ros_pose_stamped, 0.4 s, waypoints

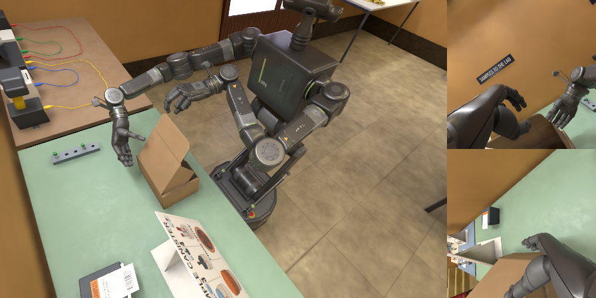R 640 -91 958, -30 94 -14, 67 11 -73, 96, tips 15 -12 123, 21 105 124, 4 106 126, -13 107 122, -28 104 102. L 490 -68 1119, 61 -8 -79, -79 0 -61, 27, tips 15 -26 125, 23 -68 125, 6 -68 125, -10 -40 66, -21 -39 60. Base. Camera 774 483 1648, -47 -46 -76, -80 59 14
right_pose: {position: {x: 0.6404, y: -0.0907, z: 0.9581}, orientation: {x: -0.653, y: -0.376, z: -0.140, w: 0.642}}
right_gripper: {position: 0.0960}
right_thumb: {thumb_x: 0.0154, thumb_y: -0.0120, thumb_z: 0.1231}
right_index: {index_x: 0.0215, index_y: 0.1053, index_z: 0.1244}
right_middle: {middle_x: 0.0039, middle_y: 0.1063, middle_z: 0.1256}
right_ring: {ring_x: -0.0126, ring_y: 0.1069, ring_z: 0.1218}
right_little: {little_x: -0.0279, little_y: 0.1041, little_z: 0.1024}
left_pose: {position: {x: 0.4904, y: -0.0682, z: 1.1185}, orientation: {x: -0.659, y: 0.677, z: -0.257, w: 0.201}}
left_gripper: {position: 0.0267}
left_thumb: {thumb_x: 0.0153, thumb_y: -0.0259, thumb_z: 0.1248}
left_index: {index_x: 0.0235, index_y: -0.0675, index_z: 0.1251}
left_middle: {middle_x: 0.0059, middle_y: -0.0676, middle_z: 0.1250}
left_ring: {ring_x: -0.0098, ring_y: -0.0405, ring_z: 0.0658}
left_little: {little_x: -0.0212, little_y: -0.0387, little_z: 0.0598}
base: {forward: 0.0000, left: 0.0000, turn_left: 0.000}

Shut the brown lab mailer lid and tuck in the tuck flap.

right_pose: {position: {x: 0.6252, y: -0.0798, z: 0.9534}, orientation: {x: -0.653, y: -0.376, z: -0.139, w: 0.642}}
right_thumb: {thumb_x: 0.0155, thumb_y: -0.0112, thumb_z: 0.1235}
right_index: {index_x: 0.0214, index_y: 0.1054, index_z: 0.1245}
right_middle: {middle_x: 0.0037, middle_y: 0.1056, middle_z: 0.1260}
right_ring: {ring_x: -0.0129, ring_y: 0.1067, ring_z: 0.1220}
right_little: {little_x: -0.0278, little_y: 0.1041, little_z: 0.1024}
left_pose: {position: {x: 0.5087, y: -0.0727, z: 1.0909}, orientation: {x: -0.653, y: 0.677, z: -0.268, w: 0.209}}
left_gripper: {position: 0.0265}
left_thumb: {thumb_x: 0.0152, thumb_y: -0.0260, thumb_z: 0.1248}
left_index: {index_x: 0.0235, index_y: -0.0674, index_z: 0.1251}
left_middle: {middle_x: 0.0059, middle_y: -0.0668, middle_z: 0.1251}
left_ring: {ring_x: -0.0098, ring_y: -0.0399, ring_z: 0.0663}
left_little: {little_x: -0.0209, little_y: -0.0387, little_z: 0.0598}
base: {forward: 0.0000, left: -0.0001, turn_left: 0.000}
